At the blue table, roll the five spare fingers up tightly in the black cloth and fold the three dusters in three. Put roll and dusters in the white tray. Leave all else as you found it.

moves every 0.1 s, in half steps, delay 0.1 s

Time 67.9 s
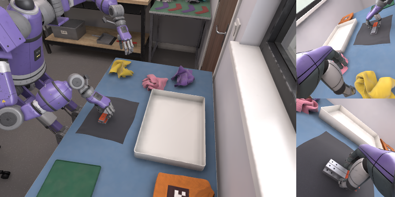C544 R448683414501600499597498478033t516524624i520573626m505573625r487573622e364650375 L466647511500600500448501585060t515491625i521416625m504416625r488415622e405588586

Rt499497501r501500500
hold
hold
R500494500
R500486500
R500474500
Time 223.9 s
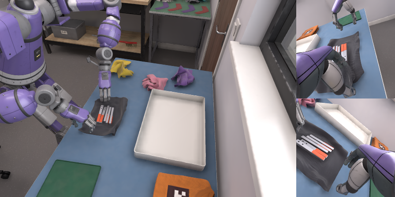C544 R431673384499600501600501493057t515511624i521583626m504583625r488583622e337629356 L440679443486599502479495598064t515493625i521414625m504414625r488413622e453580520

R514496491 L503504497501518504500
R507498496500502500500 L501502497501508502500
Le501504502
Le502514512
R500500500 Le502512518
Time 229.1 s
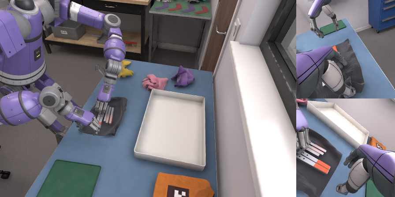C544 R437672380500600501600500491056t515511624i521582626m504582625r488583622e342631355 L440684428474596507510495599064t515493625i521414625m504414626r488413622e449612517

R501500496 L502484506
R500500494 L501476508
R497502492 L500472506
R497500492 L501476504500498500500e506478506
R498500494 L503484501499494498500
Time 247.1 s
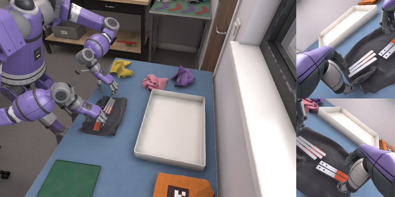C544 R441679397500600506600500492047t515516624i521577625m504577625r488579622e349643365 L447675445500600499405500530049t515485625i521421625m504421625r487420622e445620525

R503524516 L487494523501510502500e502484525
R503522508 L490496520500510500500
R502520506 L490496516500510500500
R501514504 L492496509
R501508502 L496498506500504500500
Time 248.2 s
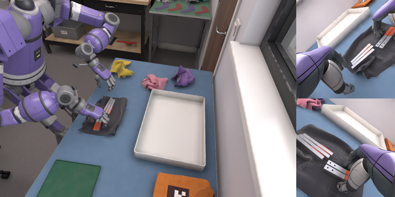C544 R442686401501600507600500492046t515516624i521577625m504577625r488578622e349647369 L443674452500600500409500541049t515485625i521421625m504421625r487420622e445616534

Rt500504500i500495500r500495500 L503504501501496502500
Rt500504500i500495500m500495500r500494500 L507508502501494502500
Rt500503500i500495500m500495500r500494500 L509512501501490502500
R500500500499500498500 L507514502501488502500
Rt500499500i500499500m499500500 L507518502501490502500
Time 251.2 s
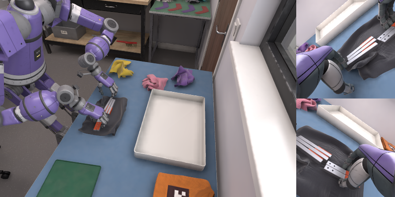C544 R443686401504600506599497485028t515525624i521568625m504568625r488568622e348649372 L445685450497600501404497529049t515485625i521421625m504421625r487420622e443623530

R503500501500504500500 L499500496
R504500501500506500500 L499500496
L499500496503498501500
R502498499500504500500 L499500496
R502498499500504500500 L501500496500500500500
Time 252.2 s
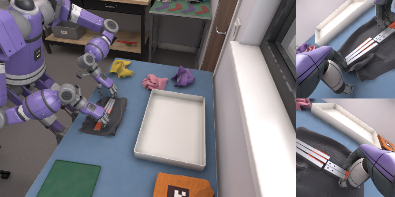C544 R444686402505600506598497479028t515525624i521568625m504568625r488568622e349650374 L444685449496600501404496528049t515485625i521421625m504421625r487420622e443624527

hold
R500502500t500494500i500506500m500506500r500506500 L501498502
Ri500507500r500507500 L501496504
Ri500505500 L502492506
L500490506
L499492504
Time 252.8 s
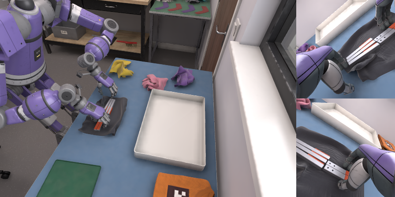C544 R444686402505600506598497479039t515520624i521574625m504574625r488575622e349650374 L445684449496600501404496528049t515485625i521421625m504421625r487420622e443623528

L501496502
hold
hold
R500496500 L500496500
R500488500 L501490502
R499478498 L499482503
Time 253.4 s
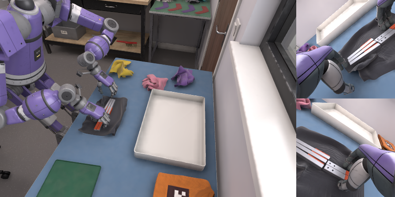C544 R444686402504600506598497479039t515520624i521574625m504574625r488575622e349650374 L445683450496600501404496528049t515485625i521421625m504421625r487420622e443623529

R499472498 L495478504
R497476499 L489482499
R492482496r500499500 L482490496501502502500e504494492
R484486489498500501500 L472496484499506503500e503500484
R475490481497500503500t500501500 L463498477497508503500e501506478
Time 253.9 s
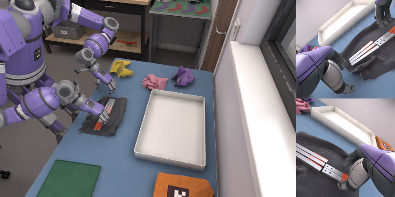C544 R443680401505600506598497479039t515520624i521574625m504574625r488575622e350649372 L442679450496600501404496529049t515485625i521421625m504421625r487420622e444621529

R466494480497500505500 L460500473497510505500
R463494478497500505500 L461500473497510505500
R462496481t500505500i500497500m500499500 L467502477
R465498482499500503500t500499500i499500500m500501500r500499500 L475504483499504503500
R468506485498502501500t500504500i500497500m500499500 L486514490
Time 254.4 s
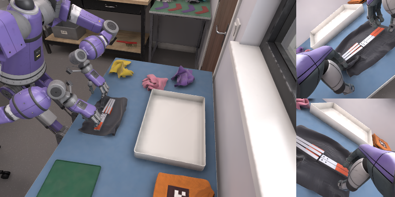C544 R435678396502600504598499479037t515522624i521573625m504574625r488574622e343644367 L433679444493600500407493536049t515485625i521421625m504421625r487420622e444624522

R473512488500504500500t500499500i500499500 L492524494
R476512491500504500500t500499500i501500500 L495528497
R481512494i500501500m500499500e479488494 L497524499
R488510496500502500500e487492494 L498518501
R492506496e493496498 L500512500
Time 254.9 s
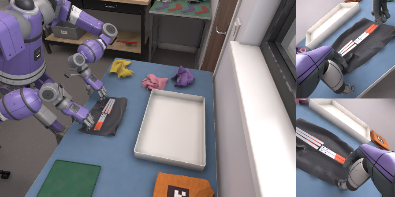C544 R427680393501600503597499477036t515522624i521572625m504573625r488573622e334640365 L430684442492600500407493537049t515485625i521421625m504421625r487420622e442627521

Re496500501
hold
hold
Lm500499501
hold
hold
L500502500
Lm500498501
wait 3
L497502505
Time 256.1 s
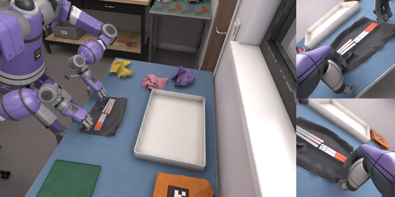C544 R426681393501600503597499476036t515521624i521572625m504572625r488573622e333640365 L430685442492600499407493537049t515485625i521421625m504421625r487420622e441628521

L495502510
L494502515
L493504517m500499500
L493504517
L493502517
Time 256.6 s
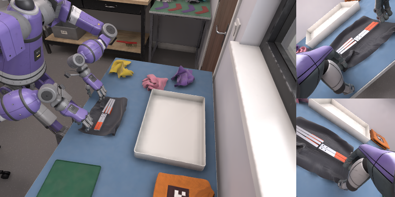C544 R426681393501600503597499476036t515521624i521572625m504572625r488573622e333640365 L429685444492600499407493537050t515485625i521421625m504419626r487420622e441628523

L494502515m500501500
L494502515
L494502513m500502500
L494502513
L494502513
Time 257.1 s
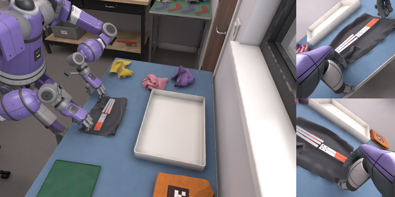C544 R426681393501600503597499476036t515521624i521572625m504572625r488573622e333640365 L427686448492600499407493537050t515485625i521421625m504420626r487420622e440628526

L496502512
L496502508
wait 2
Lm499500499
Rr500499500 Lm499501499r500501500
L500498500
R498502501 L502494499t500498500i500502500m500502500r500502500
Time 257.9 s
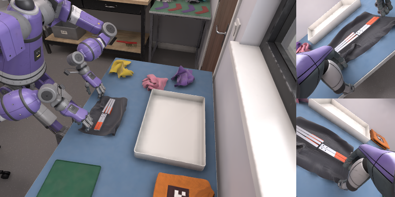C544 R426681393501600503597499476036t515521624i521572625m504572625r488573622e333640365 L426686450492600499407493537050t515485625i521421625m504421625r487420622e440629528

Rt500505500i500497500m500499500 L501488497t501493499i500503500m500501500
R498504501499502498500t500501500i500499500 L501486496t501484497i500508499m500503500r500502500
R501504502t500505499i500497499m500499500 L502488493t500499500i500501500m500500501
R501504502t500498500i500501500 L503492491t500494499i500505500m500503500r500502500
R500504500 L504496486499498498500t499506501i500499500m500502500
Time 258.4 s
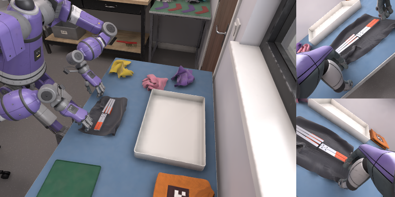C544 R426682393502600503597499476032t515524624i521570625m504572625r488573622e333640366 L427684450492600499407493537035t516475623i521426625m504423625r487423622e440628527

L503500482499496496500r500502500
R497504499 L502502480498494494500i500499500m500502500
L502500480498492494500t500501500r500502500
R500502500 L502500480498492494500t501495499i500502500e499506473
R500502500 L501500478498494494500t500499500i500501500m500501500r500502500e499504471
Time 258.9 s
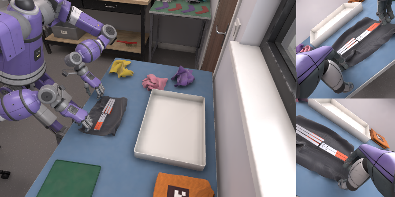C544 R426682393502600503597499475034t515522624i521571625m504571625r488573622e332640366 L427683445495600498406496533039t515480624i521426625m504426625r487425622e440630522

R500504500 L504502480499494496500t500496500i500502500e498504475
R500504500 L504502482499496498500t501489498i500506499m500504499
R500506500 L503506484499498498500t500499500i500500501m501500500r500501500
R500508500 L502512487t500494499i500503500m500503500
R500508500 L503514491t499506502i500498501m500500501
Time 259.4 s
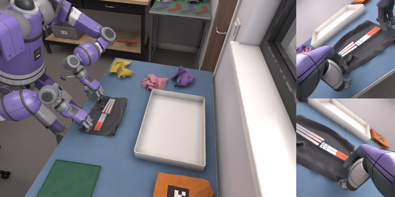C544 R426683393502600503597499475034t515522624i521571625m504571625r488573622e332640366 L428684440499600497404500529027t516471623i521431625m504429624r487427622e439631516

R500508500 L506512494t500505501i500499500
R500506500 L509506495
R500506500 L513502496
R500506500 L517500494
L520502496
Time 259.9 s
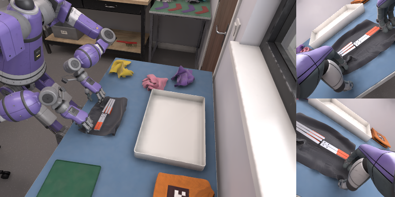C544 R426685393502600503597499475034t515522624i521571625m504571625r488573622e332641367 L430686438499600497404500529034t515477624i521429625m504429625r487428622e439632515

R500502500 L520500496
R500502500 L518500496
L513500496
L509502497
Lr500499500
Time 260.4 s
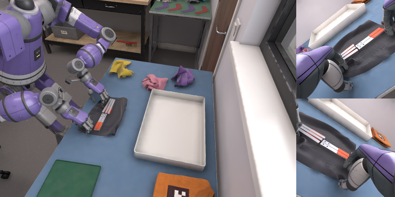C544 R426686393502600503597499475034t515522624i521571625m504571625r488573622e332641367 L435686437499600497404500529034t515478624i521429625m504429625r487429621e440631515

Lr500498500
hold
Lm500499500
Lr500497501
R500504500
R500506500 L500504500r500497501
R501508502 L500506500r500497501
R501508502t500502500i500498500m500498500r500497500 Lt500498500i500502500m500502500r500501500
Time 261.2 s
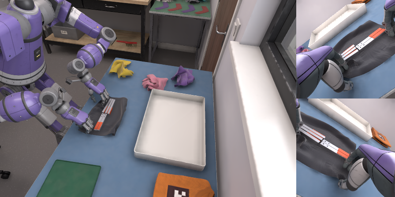C544 R426686393502600503597498475034t515522624i521571625m504571625r488573622e331641368 L435686436499600497404500529034t515477624i521429625m504429625r488429621e440631515

R502508499t501505499m500500501r500494500 L504504499t500492499i500504500r500505500
R504508499t501515497i500492498m500497499 L506504498t500499500i500502500r499502500
R506508498t503527492i500486496m500494498 L506504498t500499500i500501500r499504500
R506506498t504535486i499480493m500490497r500498500 L506504500t501490498i500506499m500502500r500504500
R504504499i499484495m501490498r500497500 L508504499t500500501i500501500m500500501r500501500
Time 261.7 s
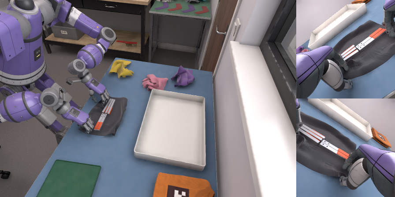C544 R427687393503600503597498476014t516536621i521563623m504568623r488567622e332642368 L436687436499600497404500529027t515474624i521432625m504432624r487433621e440631515

R504504501t502517492i499488496m501491498r500496500 L508504499t500498501i500503501m500503501r500504500
R506504500t502517492i500486496m500493499r500495500 L506504498t499499501i500503501m500502501r500504500
R506506498t502518491i500484495m500493499r500495500 L508504499t499497500i500504500m500503501
R506506498t503519490i500483494m500493499r500496500 L508506499t500494500i500505500m500503501r500504500
R506508498t502521489i499482493m500493498r500496500 L508506497t500494500i500505500m500503501r500504500
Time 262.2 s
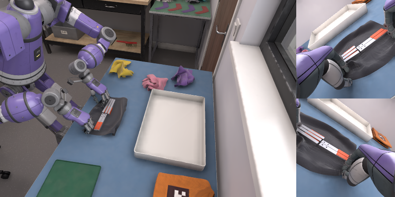C544 R428687392503600503597498476000t517547619i521558623m504558622r488561622e333642368 L438687436499600497404500529017t515470625i521438625m504438625r488440621e440630516

R508506499r500497500 L508506497t500493499i500505500m500504500r500504500
R508506499t502522488i498482493m500494498r500497500 L510506499t500490499i500506500m500505500r500504500
Rt503523488 Li500506500m500505500r500504500
Ri499481492r500498500 Lt500490499i500506500m500504501r500504500
Rt504524487m501494498r500498500 L504506501t500488498i500507499m500505500r500504500
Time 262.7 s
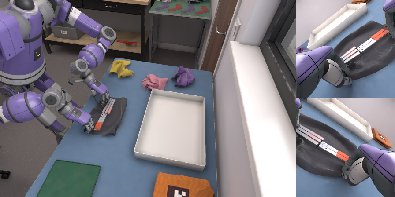C544 R429687393503600503597498476000t515546619i519557624m504554622r488556622e335643368 L438686435498600497404500529008t515469626i521446626m504445625r488446621e440630516

R503506495498500501500t505524487i502480491 Lt500487498m500505500r500504500
L502504499t500494498m500506499r500504500
Rt504525486r500499500 Lt502482494i499508497m500504498r500503500
R502504499i493482492m500493497r500498500 Lt504467487i498516493m501507496r500502500
Rt502525486 Lt506456477i497523488m501509494
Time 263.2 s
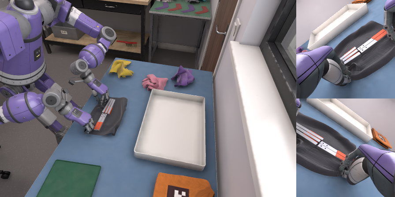C544 R430687392503600503597498476000t518547620i529555624m505554623r488554622e335643368 L439686435499600497404500529000t514464625i521451625m504452625r488452621e440630516

Ri493482492
Ri497480491
R501506497m501492497
Rt505525486r500499500
R499504498i497479490
R499502498 L501498497
R501502497t505526485m501491496
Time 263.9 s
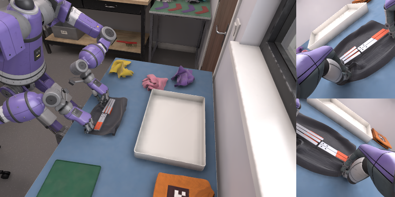C544 R430687392503600503597498476000t515548620i523556625m504554624r488551622e335643368 L439687436499600497404500529000t513455623i521453624m506451625r488453621e440630516

R501500497r500499500 L500498500
L500498500
Ri497478490
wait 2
Rt505527484m501490496
Ri498477489
R500500500r500499500 L500498500
R500498500
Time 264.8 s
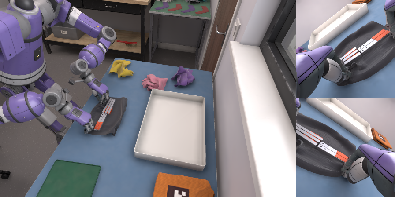C544 R430686392502600503597498476000t515548621i521556625m504554624r488550622e335643368 L439686435499600497404500529000t513454623i521453624m506450625r488453621e440630516

R502494499 L503494501
R502490499 L503490501
R502488499 L503488501
R502486499 L503486501
R503486501 L503486501
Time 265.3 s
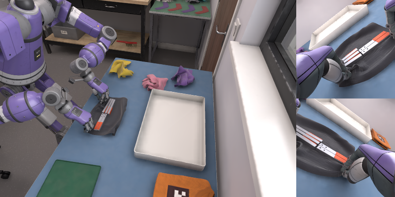C544 R430684392502600502597498476000t515548621i522555626m504554624r488549622e335642367 L440684436499600497404500529000t513454623i521453624m506450625r488453621e441629516

R503488501 L503488501
R502492499 L501492502
R500494500 L501494502t502495498i500501499m498501499r500496500
Lt501497499i500499500m498500500
R500500500 Lt501495497i500502499m498501499
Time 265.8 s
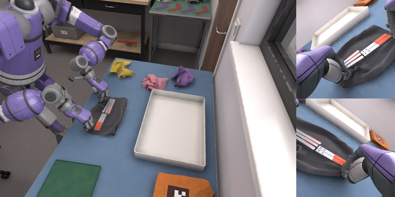C544 R430682392502600502597498476000t515548621i522555626m504554624r488549622e336642366 L440681436499600497404500529000t513455623i522452625m505450625r488452621e442628516

Lt501497498i500502499m499501500
Lt501500499i500501500m499500500
hold
L500500500500502500500
L500500500500504500500
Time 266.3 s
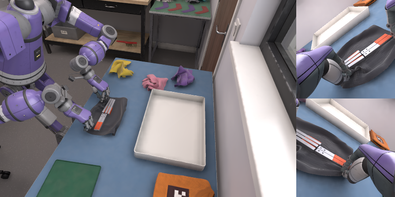C544 R430682392502600503597498476000t515548621i522555626m504554624r488549622e336642366 L440681436499600497404500529000t513457623i523449626m503449625r488449621e442628516

L501498502500510500500t501500500i500499500m500499500r500499500
L499498503500516500500t500502500i501497500m500498500
L499496503500520500500t500508501i500493501m500493501r500494500
L499496503500522500500t501504501i501493502m501497501r500498500e511480520
L499498504500524500500t501507501i500489501m501494500r500493500
